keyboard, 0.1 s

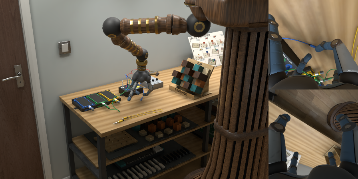R 884 655 2239, 0 100 0, -93 0 -38, 195, tips 0 -110 179, 109 0 179, 0 109 179, -109 0 179. L 39 897 2002, -2 100 -4, 83 0 -55, 25, tips 0 22 163, 143 0 160, 0 -22 163, -146 0 157. Base. Camera 938, 0 39 92, 100 1 0

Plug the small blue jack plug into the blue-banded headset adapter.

L> f7 w2 x1
